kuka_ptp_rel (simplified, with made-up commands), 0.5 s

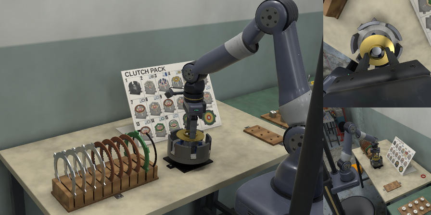R joints -18 28 98 0 54 -46, 441 126 118, 0 -1 -100, 90 -44 0, 49. Torso joints 494. Base. Camera -586 985 749, 76 -53 -38, -56 -83 5

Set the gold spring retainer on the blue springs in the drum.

PTP_REL {A1 -0.07, A2 0.27, A3 0.10, A4 0.00, A5 -0.37, A6 0.07}
GRIP(39.4)
